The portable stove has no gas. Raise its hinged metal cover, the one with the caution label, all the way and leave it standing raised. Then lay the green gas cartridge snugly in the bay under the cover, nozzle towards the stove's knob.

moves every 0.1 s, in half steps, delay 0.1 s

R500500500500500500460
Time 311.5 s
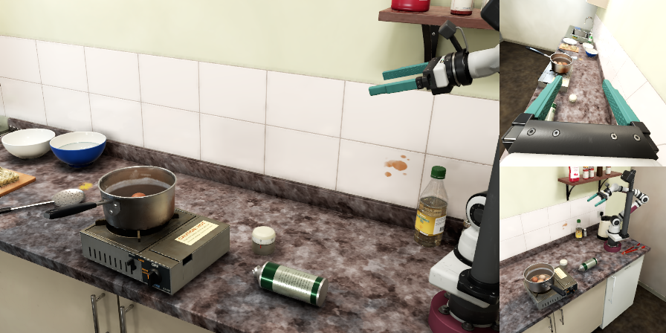C523 R565567526420532550548485586080

R492506498498496497460
R481518496497490492460
R471530493497484488460
R465536490496482483460
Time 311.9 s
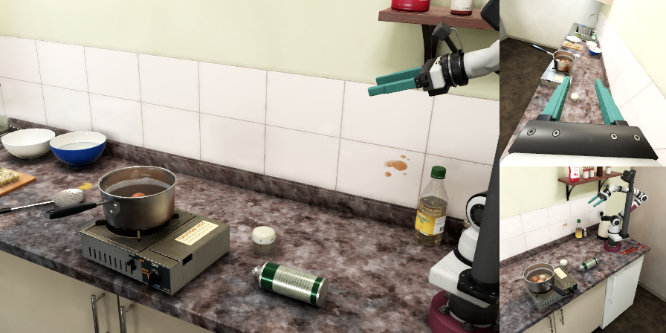C523 R562571526418537545542484589036

R456542488496480479464
R450550485495476477500
R445556486495474474500
R444558487499474472500
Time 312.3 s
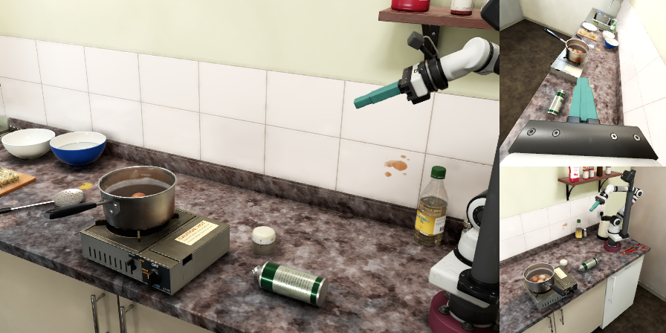C523 R552581523420552530524482595000

R442560485501474473500
R441560486501474473500
R439562487504476473500
R439564487506476472500
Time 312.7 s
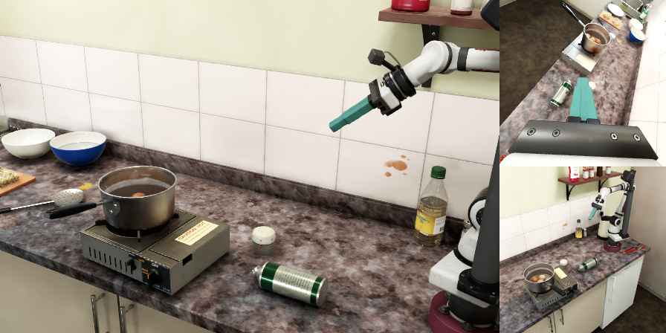C523 R539594520428567517502478597000

R437566488507474474500
R436566490510474475500
R431570490512476475500
R429572489513476477500
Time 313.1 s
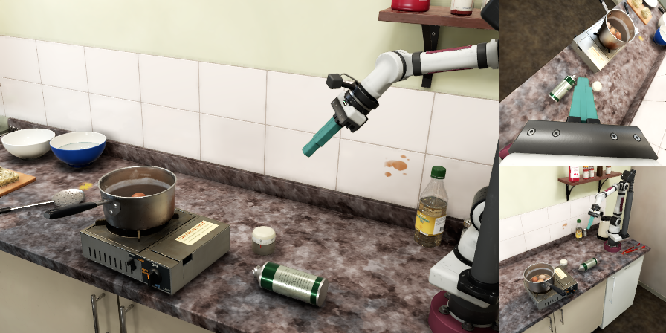C523 R526608518440580510479473594000

R429574489515474478500
R428574492516474480500
R425574494517476482500
R423576496518476483500
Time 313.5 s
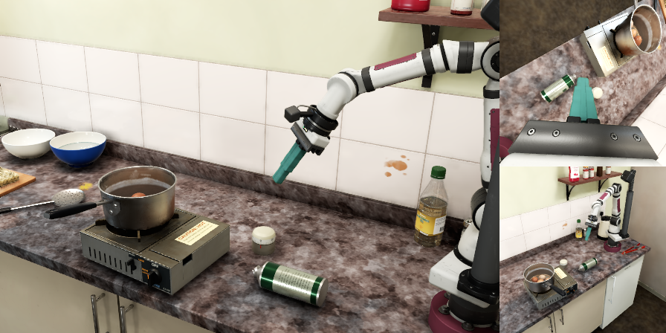C523 R510624516453588510458468585000

R425576494518476488500
R426576496519476490500
R424576497521476491500
R423576500519476492500
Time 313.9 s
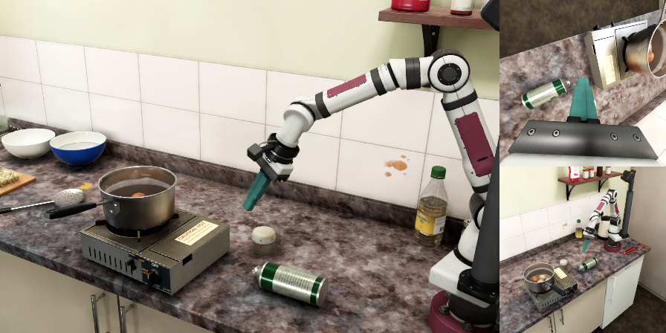C523 R497638515459590514443463573000

R425578502518478495500
R425578502519480497500
R431576504519480497500
R439570506518482498500
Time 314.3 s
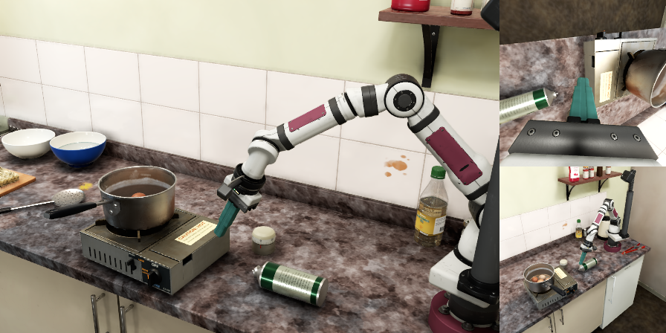C523 R481654515461590520430457558000

R453558509514486500500
R469540511511492502500
R484524508506496501500
R493508504
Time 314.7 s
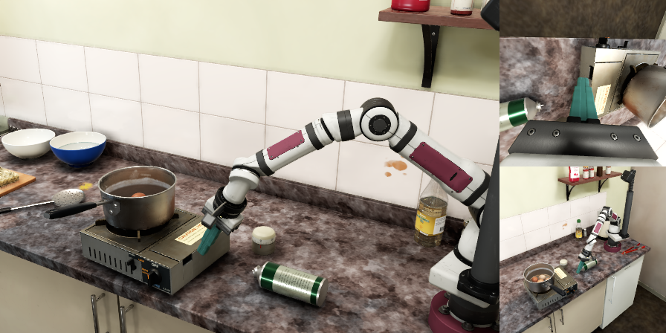C523 R472666516461589525425454547000

hold
hold
R499502503
R493518504
R488534508
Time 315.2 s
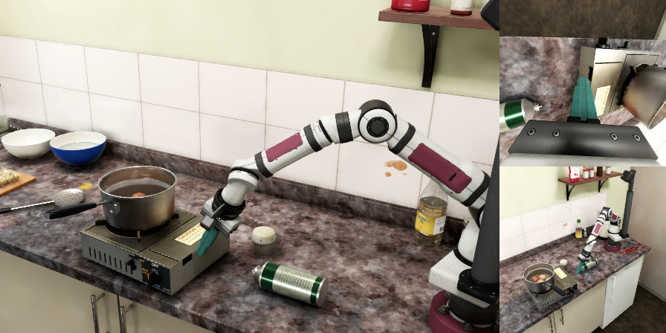C523 R472667517460588525425453547000

R483540511501500502500
R480540513
R478530514
R480518513
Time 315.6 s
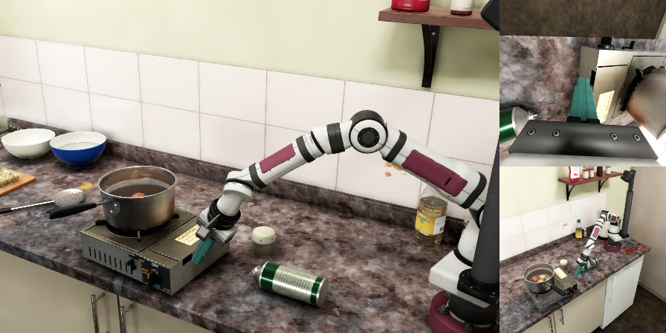C523 R468675519460588525425453547000

R482506512
R485498510
R489488505
R496478501
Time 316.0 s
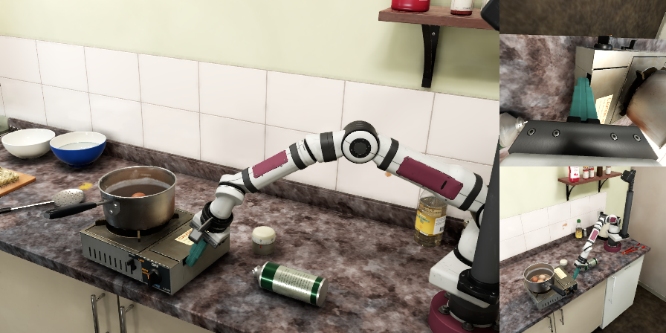C523 R465676521460588525425453547000

R498464501
R499450503502498503500
R501432509504498507500
R505414518507500510500
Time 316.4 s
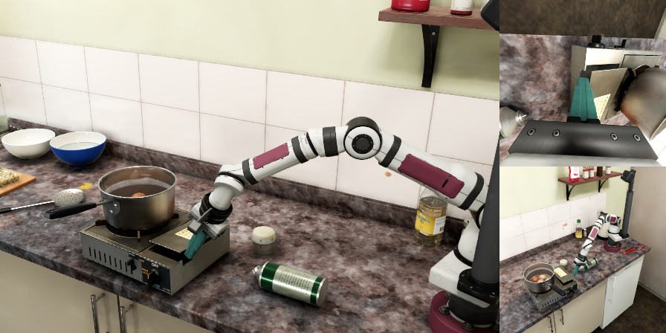C523 R465668522459588525425452546000

R511404528507500514500
R516402540508500516500
R522406552510498515500
R528412561508498512500
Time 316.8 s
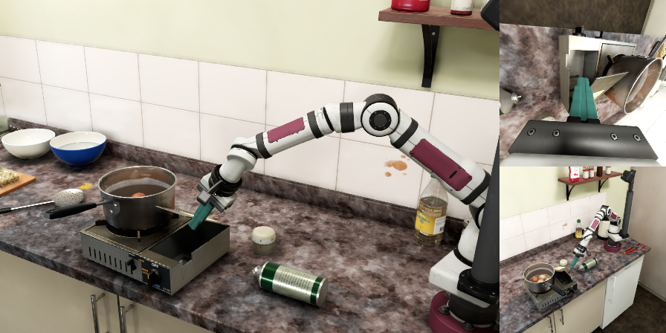C523 R468649528452582530430443544000

R533422572505500508500
R537436578
R544450586
R548460588
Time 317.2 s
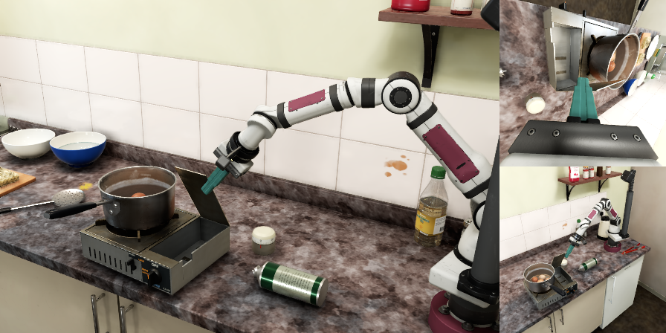C523 R476634543447579532433439542000

R550474587
R547484579
R539494567
R531500551
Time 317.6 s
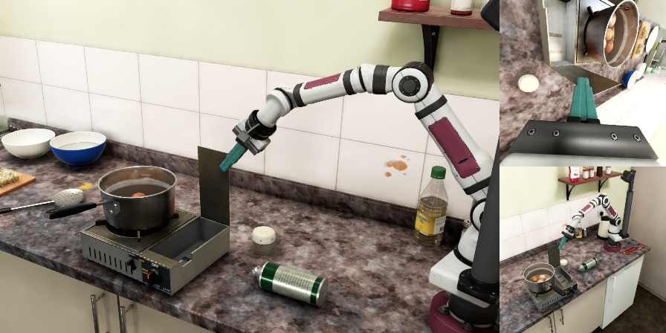C523 R485629560447579532433438542000

R523504535
R517504522502500499500
R514502503503498498500
R512500485505496497500
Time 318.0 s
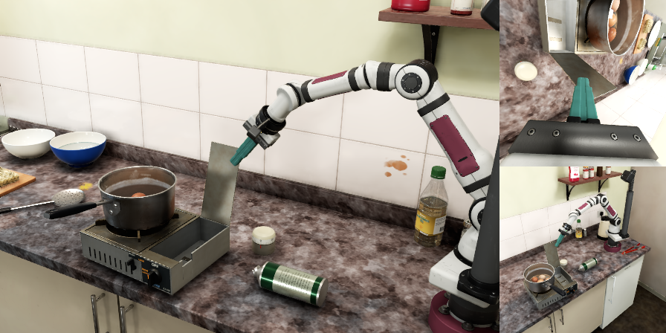C523 R490630567447579532433438541000

R509500477505494497500
R509500477503494498500
R506500487502496499500
hold
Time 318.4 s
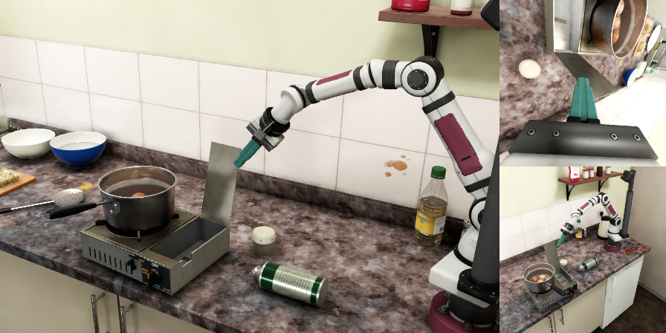C523 R492630563447578533430438536000

hold
R503504491502496496540
R510510482503490491540
R516516473506482487540
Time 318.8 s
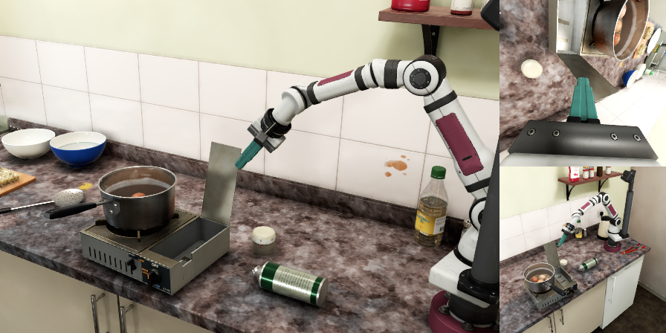C523 R493631561449580532427440533006

R519520466507476481540
R521526460507474478540
R525528457507472478540
R526526456507470478531
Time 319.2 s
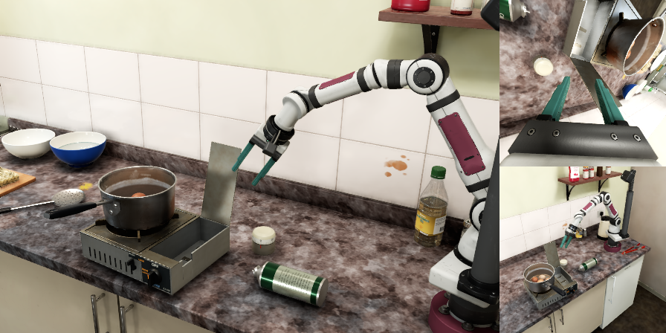C523 R497636553455585528415449515063

R526526456506468477500
R524528456505468478500
R525528457505470478500
R525528457505470478500
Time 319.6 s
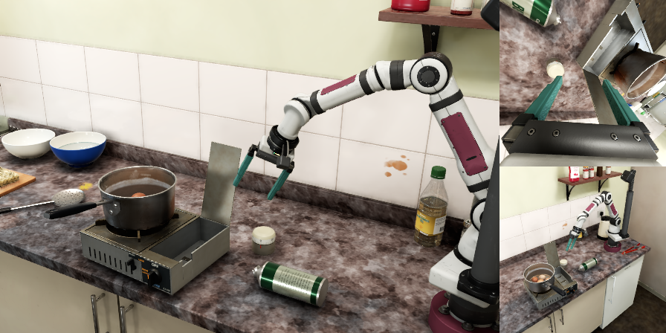C523 R503642544463590522407464493080

R525528457506468480500
R526528459506468480500
R524528460503468479500
R525528462503468479500
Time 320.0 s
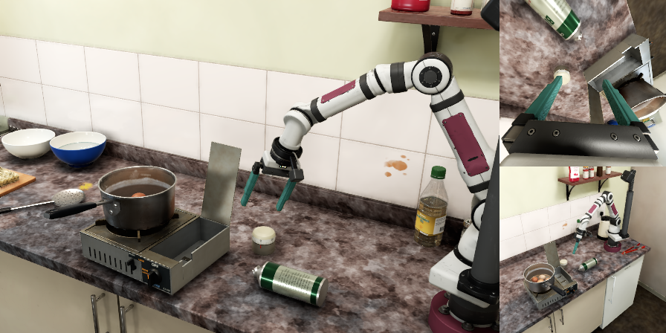C523 R508647535472594518407478470080

R525528462503468479500
R525528462503468479500
R525528462501468480500
R524528463501468480500
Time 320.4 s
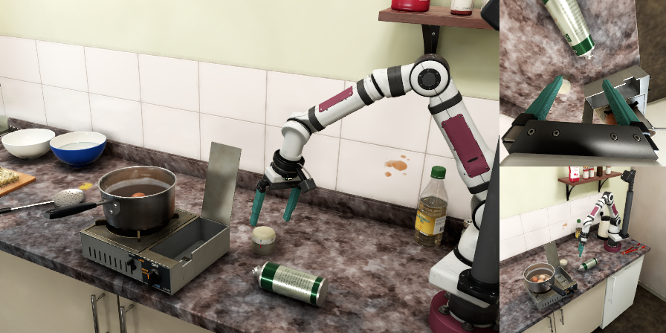C523 R513653527482597515415492448080

R525530465501468480500
R523530466501468480500
R524530467500468481500
R524530467500468481500
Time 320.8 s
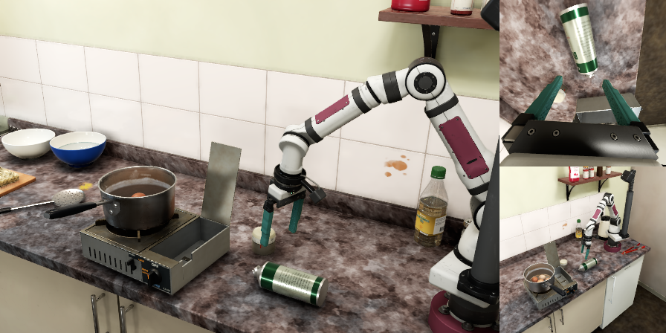C523 R518660520493599513429504429080

R525532469498468479500
R522530471500470481500
R521526477499474484500
R515520483498480487500
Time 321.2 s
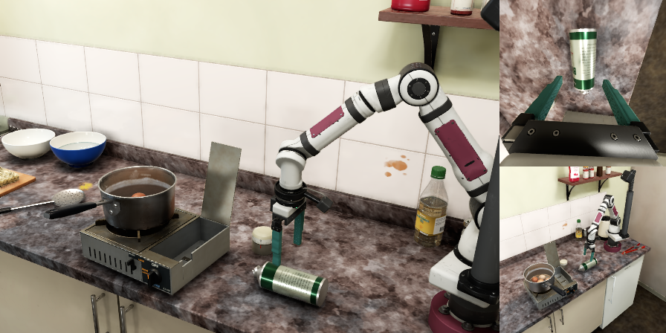C523 R523666514503599513448512416080

R510514489499486491500
R504508495
hold
R500500500
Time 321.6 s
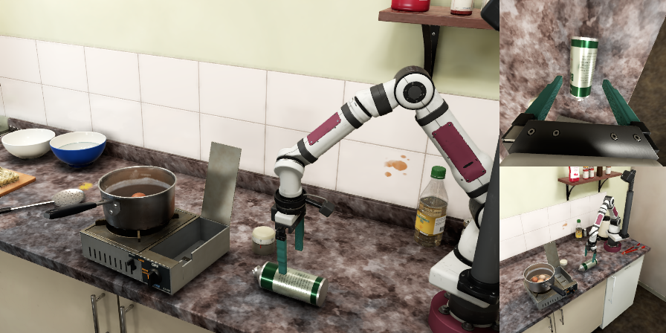C523 R524668513506599513453514413080

hold
R500502500
R501518504
R502538506499502498500
R504554507
R505558508500502500500
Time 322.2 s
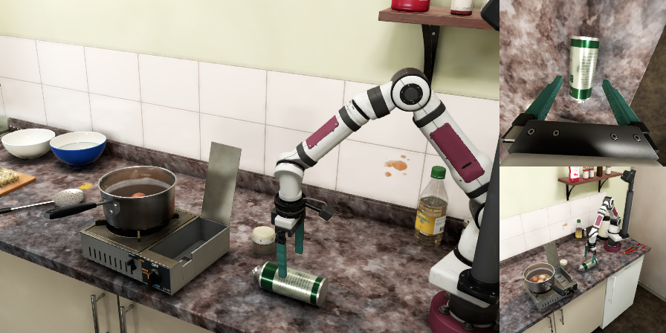C523 R525673513507599512453514413080

R503550508
R503536505
R502520503
hold
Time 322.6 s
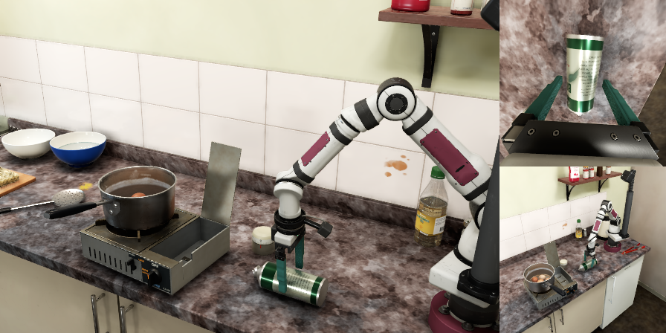C523 R525683515507599512452514413080

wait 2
R500500500500500500460
R500500500500500500460
R500500500500500500460
R500500500500500500460
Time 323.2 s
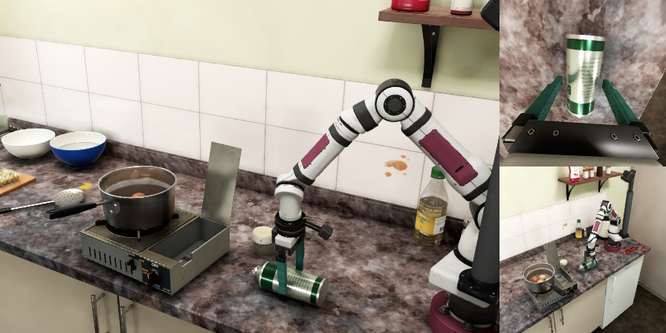C523 R526683515507599512452514413066

R500500500500500500490
R500500500500500500490
R499500498500500500490
hold
R500500500
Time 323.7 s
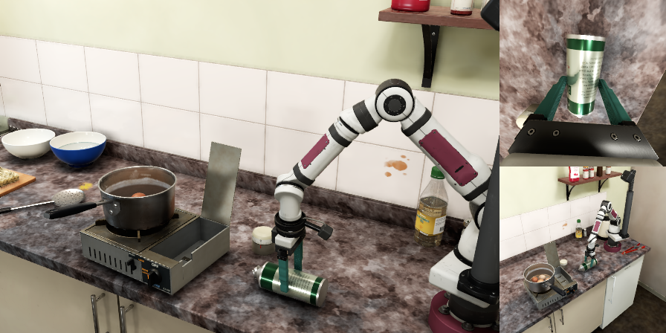C523 R525683515507599512452514413063

hold
hold
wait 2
R498484501
R498468501500498500500
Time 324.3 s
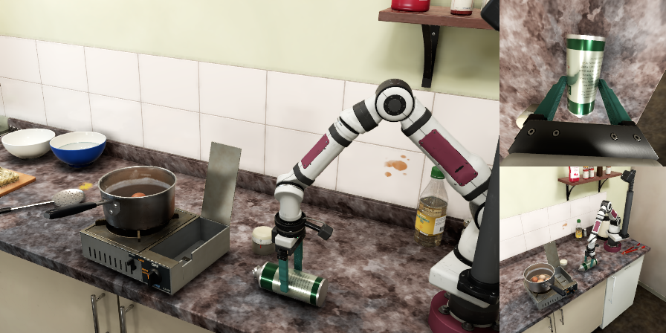C523 R526683515507599512452514413063

R495456503502490499500
R492452505505482497500
R487446509509474496500
R480444513512470497500
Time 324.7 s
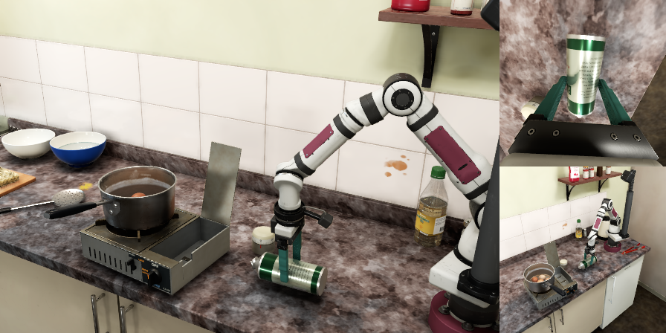C523 R524674516507599515461517410063

R473444518512466497500
R465448520512464497500
R460452524512464497500
R457458526512466500500
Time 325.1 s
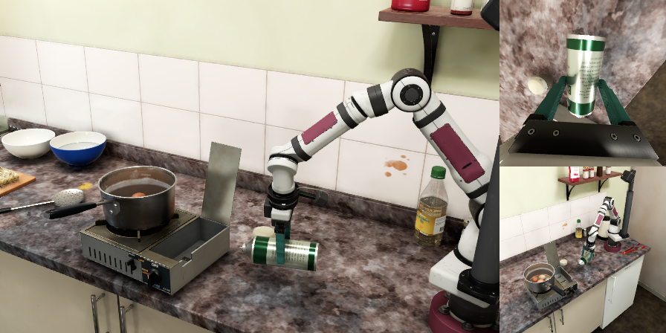C523 R518662519504597525485525404063

R451462527513466501500
R448466530513464501500
R445472529511464502500
R443476530511464502500
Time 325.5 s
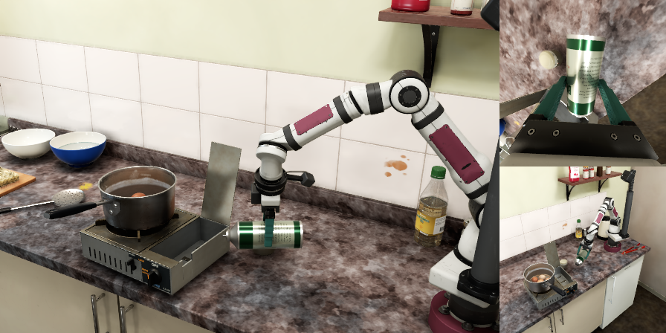C523 R508655525497594533510533406063

R442480531509464503500
R439484531509464503500
R439488531508464504500
R439490531508464504500
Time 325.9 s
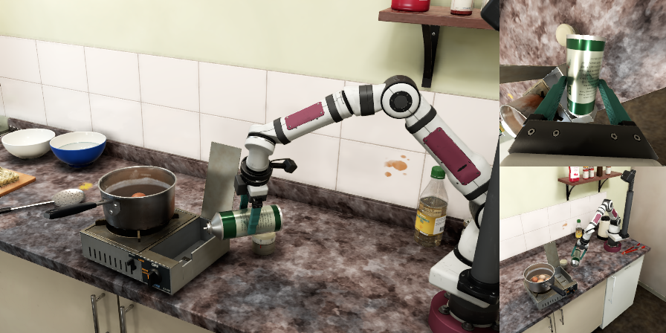C523 R495651532487592537533539414063

R439494531508462504500
R436498530506462506500
R436500530504464507500
R438504529503464505500
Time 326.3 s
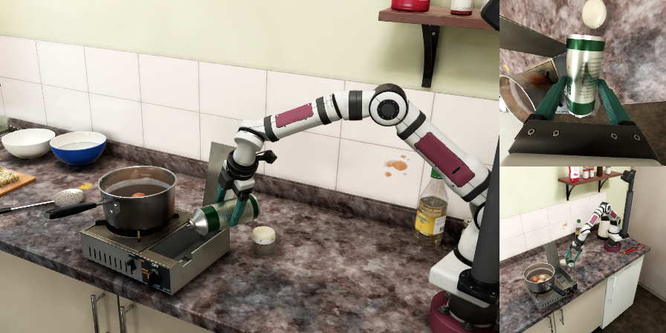C523 R484650537476590536551543426063

R439508528503464505500
R441510527502466503500
R450512523502470503500
R460512519501474502500
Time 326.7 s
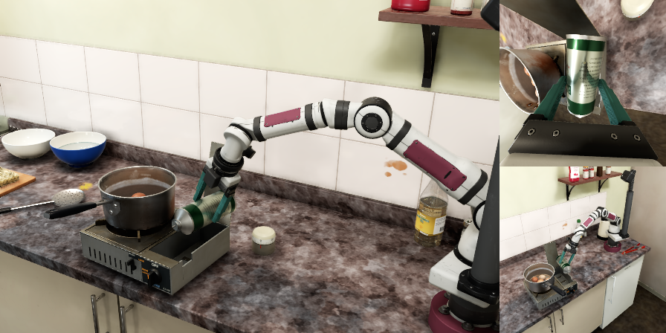C523 R470652544465589529569545444063

R471508514501482502500
R481506508499488503500
R491504504
R497502502
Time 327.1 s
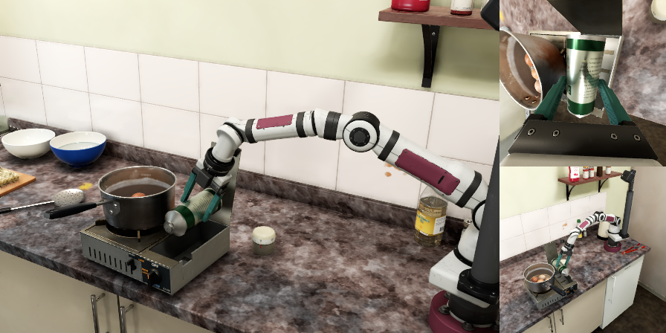C523 R465654546461589525575546453063

R498498501500500500500
R500498500
hold
R499502498
